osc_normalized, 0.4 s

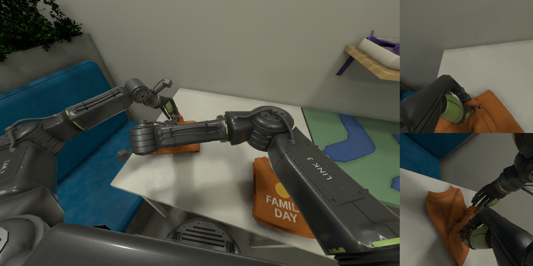R 412 162 68, 25 -37 -89, 88 47 5, 0, tips 16 41 125, 22 54 127, 4 53 126, -13 47 121, -28 49 109. L 554 189 67, -10 -47 -88, -98 -11 17, 1, tips 14 -31 124, 21 -47 125, 6 -46 125, -12 -47 122, -28 -49 109. Base. Head 9 49. Camera 100 14 495, 65 10 -75, 15 -99 0

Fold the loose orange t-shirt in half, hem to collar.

[-0.013, 0.061, -0.019, 0.020, 0.019, 0.038, 1.00, 0.000, 0.000, 0.000, 0.000, 0.000, 0.000, 0.000, 0.000, 0.000, 0.000, 0.000, 0.000, 0.000, 0.000, 0.000, -0.016, 0.062, -0.016, -0.015, -0.001, 0.000, 1.00, 0.000, 0.000, 0.000, 0.000, 0.000, 0.000, 0.000, 0.000, 0.000, 0.000, 0.000, 0.000, 0.000, 0.000, 0.000, 0.000, 0.000, 0.000, 0.000, 0.000]
